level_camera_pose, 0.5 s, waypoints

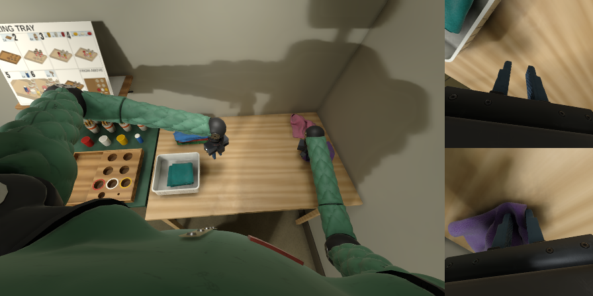R 492 877 519, 19 98 -1, -87 18 45, 23. L -28 747 448, 0 100 0, 80 0 60, 26. Base. Camera 1678, 0 84 55, 100 0 0
R623719380519598499413518545023 L493687362500600500580500560026 B500500500

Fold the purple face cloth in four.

R624719379519598498413518545006
